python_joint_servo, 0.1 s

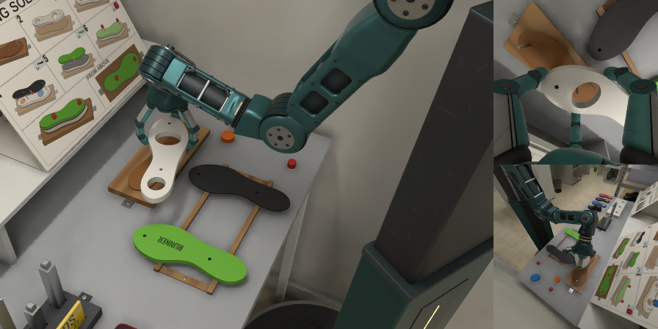R joints -37 19 88 -39 -93 -113, 461 196 114, 0 -1 -100, -79 61 -1, 100, tips 0 -58 153, 50 29 153, -50 29 152. Torso joints 779. Base. Camera -366 593 934, 57 -43 -71, -54 -84 8
arm.servo_j([-0.639, 0.329, 1.537, -0.677, -1.626, -1.973])
arm.gripper.move(0.100)
arm.move_thumb(0.000, -0.058, 0.153)
arm.move_index(0.050, 0.029, 0.153)
arm.move_middle(-0.050, 0.029, 0.152)
torso.move(0.779)
base.move(0.000, 0.000, 0.000)

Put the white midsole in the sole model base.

arm.servo_j([-0.596, 0.443, 1.356, -0.700, -1.650, -1.838])
arm.gripper.move(0.085)
arm.move_thumb(0.000, -0.046, 0.152)
arm.move_index(0.033, 0.019, 0.152)
arm.move_middle(-0.032, 0.019, 0.151)
